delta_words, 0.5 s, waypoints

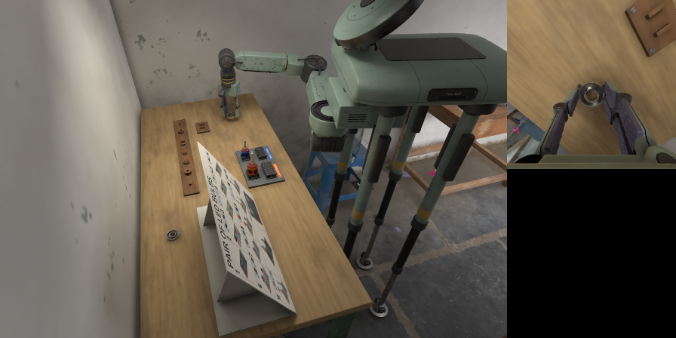R -123 737 1253, 0 100 0, -93 0 38, 43. Base. Camera 1657, -2 65 76, 100 3 0

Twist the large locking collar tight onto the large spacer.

R right 45 up 80 near 185 ccw 5 close 10
